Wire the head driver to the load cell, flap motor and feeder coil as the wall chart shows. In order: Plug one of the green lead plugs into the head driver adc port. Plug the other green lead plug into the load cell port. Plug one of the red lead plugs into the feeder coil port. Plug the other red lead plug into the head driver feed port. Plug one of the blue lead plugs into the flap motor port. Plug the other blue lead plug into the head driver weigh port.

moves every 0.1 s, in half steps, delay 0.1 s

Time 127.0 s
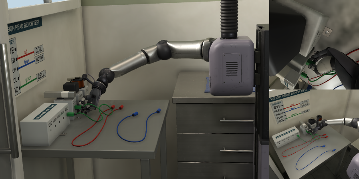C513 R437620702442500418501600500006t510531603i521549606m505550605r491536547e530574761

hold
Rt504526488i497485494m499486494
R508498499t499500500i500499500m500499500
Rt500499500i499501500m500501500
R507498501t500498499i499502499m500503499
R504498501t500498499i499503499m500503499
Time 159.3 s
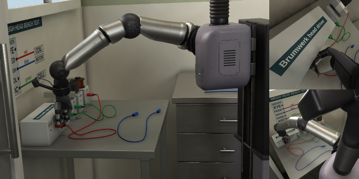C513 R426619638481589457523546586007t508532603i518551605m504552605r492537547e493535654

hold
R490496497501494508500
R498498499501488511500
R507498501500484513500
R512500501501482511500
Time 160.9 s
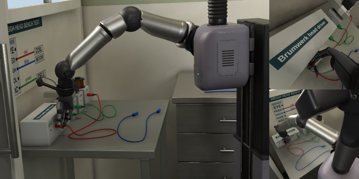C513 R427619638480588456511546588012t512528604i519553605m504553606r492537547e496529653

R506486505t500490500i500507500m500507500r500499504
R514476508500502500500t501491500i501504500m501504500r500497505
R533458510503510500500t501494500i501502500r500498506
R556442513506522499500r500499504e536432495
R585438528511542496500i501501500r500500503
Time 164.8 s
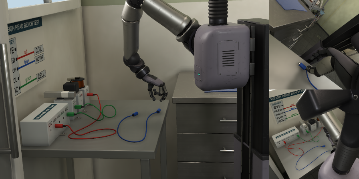C513 R519618709503600509597500474014t513528603i520555605m505553604r492534555e503510673

R500560500t499492503i501503501m500504502r500500501
R501554498t499491503
R501540498
R501528498
hold
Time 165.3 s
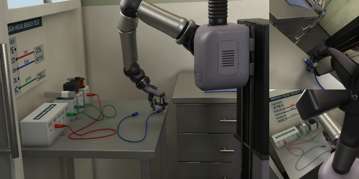C513 R518629709503599510597500477021t513523605i520557606m505556606r492534555e497518676

hold
R501502498
hold
Rm500502500
hold
Rt500505500i500495500m500497501
Ri500494500
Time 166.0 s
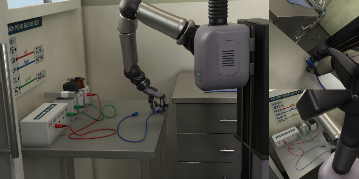C513 R519630709503599510597500477022t513522605i520557606m505556605r492534555e496520676

R498500499t500506500i500494500m500496501
Rt500505500i500494500m500495500
R496502499t500505500i499493500m500495500
Rt500500499i499499499m500497500
Rt501511496i498494497m500497498r500500499
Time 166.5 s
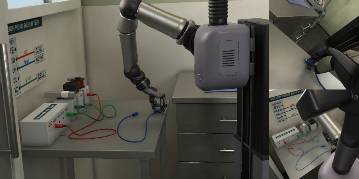C513 R519630709503599510597499477011t513527605i521550607m505551605r492534555e496520676

Rt502521492i498490496m500493497r500500497
R498500499t503527488i498487495m499490495
R500492500
R500480500t503524489i497486494r500500498
R501456498500494503500r500500498
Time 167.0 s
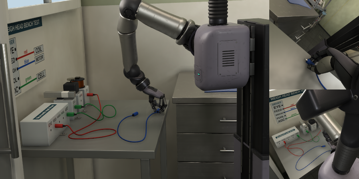C513 R518630710503599510597500477008t512530604i520550606m504551604r492534553e496520676

R502428497499488504500r500500498
R500400497501474508500e562414452
R493384499501462511500r500500498e582404440
R469390507502442517500e588410439
R441406515498428522500e580428448
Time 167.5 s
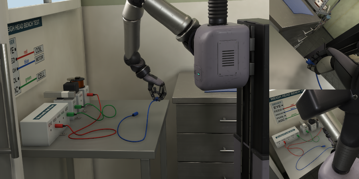C513 R517614710497599510599504491008t512530604i519550606m504551604r492534550e504508670

R406438523496416525500r500501498e558452471
R383466531495410526500e533472500
R367486534492406527500e515484527
R362496535489406524500e504490551
R359498535484406523500r500501499
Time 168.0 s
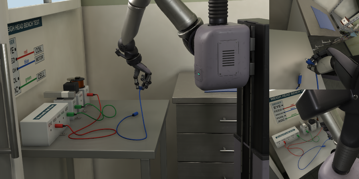C513 R498605714478597499588521544008t512530604i519550606m504551604r492535547e515499665

R357500534483408522500
R353504536480408520500
R352512537478410518500
R355528534479416514500
R361546532481428511500
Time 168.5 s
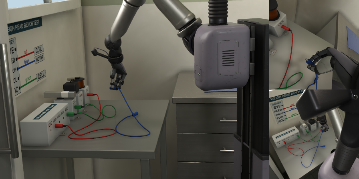C513 R473605720474593474549536579008t512530604i519550606m504551604r492536547e513500682

R379562525487446507500
R400570518489462507500t502523490e454592576
R427562512494476505500e463578555
R451546508495486504500
R472526504
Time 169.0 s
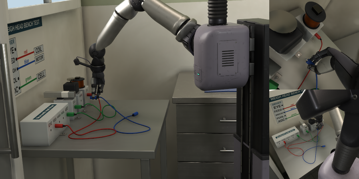C513 R449617724483588456515546587008t512530604i519550606m504551604r492536547e506514700

hold
R496504499500498500500
hold
hold
hold
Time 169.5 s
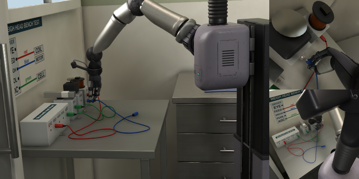C513 R446619725484588455512547587008t512530604i519550606m504551604r492536547e504519702

hold
hold
R504498498
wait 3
R497498498500502500500
R491498498500504500500
R484498501498506499500
R482496501498506499500
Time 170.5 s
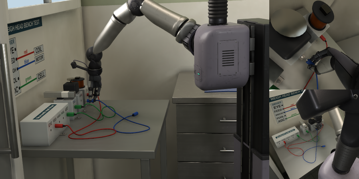C513 R446619725483588455513547587008t512530604i519550605m504551604r492536547e503519702

R482496501498506499500
R483496502
R484498501
R486498499501502498500
R487498497501504498500
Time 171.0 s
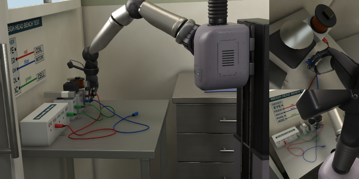C513 R443619725483588455516548586008t512530604i519550605m504551604r492536547e502522702

R490498497500504497500
hold
R492496497500502500500
R494498498
hold
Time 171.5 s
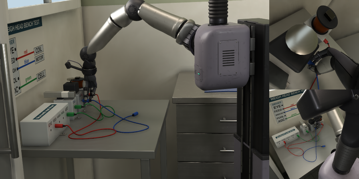C513 R441619725483588455519547586008t511530604i519550605m504551605r492536547e500523702

hold
R494498498t506533482i498480491m500484492
R491496498500502500500t507538476i497477489m500481489
R490496497t508539475i497477488
R487496497500504497500i497476488
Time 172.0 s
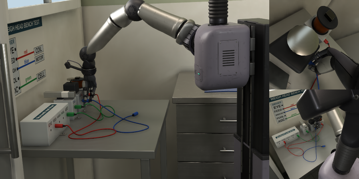C513 R441619725483588456520547586007t510530604i519550605m503551605r492536547e500524701

R482496494498506499500i496477489m500480489
R478494493500506500500
R475492490500506500500
R473492489500506500500
R470492490500506500500
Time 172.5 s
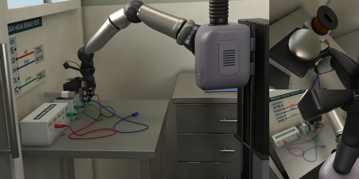C513 R440619725484588456524547585007t509531603i519550606m504552605r492536547e499526701

R470494490500506500500
R476494489t510537476i496476487m500478487
R476494489
hold
hold
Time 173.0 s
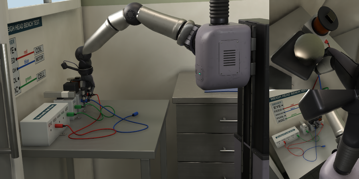C513 R439619725484589456528546584007t508532603i520550606m504553605r492536547e498528700

hold
R488496493499492507500
R498496496501486511500
R506498499501482511500
R510500500501482511500t510537475i496476488m499479488
R510500500
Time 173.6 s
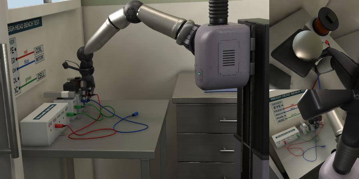C513 R439619725483588456523547585007t510532603i520550606m505552605r492536547e499526701

R508500499501492506500
hold
hold
R504498498t506538474m497480489
hold
Rt503531483i497482492m498485493
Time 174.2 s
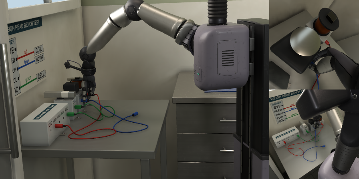C513 R440619725483588455516547587007t512531603i520551606m506552605r492536547e500523702

Rt501511496i499493498m500494498
R504496501t501499500i500501500m501500500
Rt501498500i500502500m501502500
R502494501t500498500i500503500m501503500
Rt500497499i500504499m501504499
R502492501t500491500i500507500m500507500r500499504
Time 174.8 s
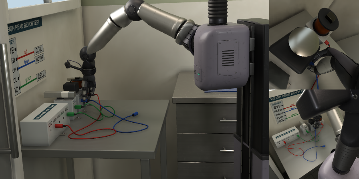C513 R440619726483588455516547587013t513528604i519553606m507554605r492536547e501523702

R506486505m499504500r500498505
R515474507500502500500i500503500m498502500r500498506
R532456507503512500500r500499505
R552440505507528498500
R576438490514556495500r500500502
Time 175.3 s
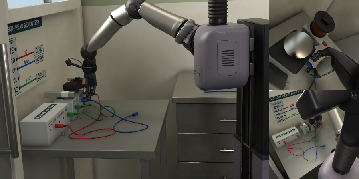C513 R442616727482588456518547586027t512519604i519559606m506559605r492533553e502521702

R594444474519582492500
R601462457521602486500e507446386
R602478447522612482500e497468384
R598492442520616478500e490490396
R595500439518616476500e485504408
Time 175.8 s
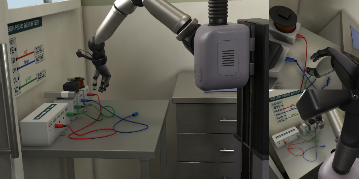C513 R457607723470593477560537571028t512519604i519559606m505559605r492533555e505509686

R592506437515616474500e485514428
R591508434511614473500
R593512435505614471500
R592516437500614470500e477534457
R592524437496614469500e468550450
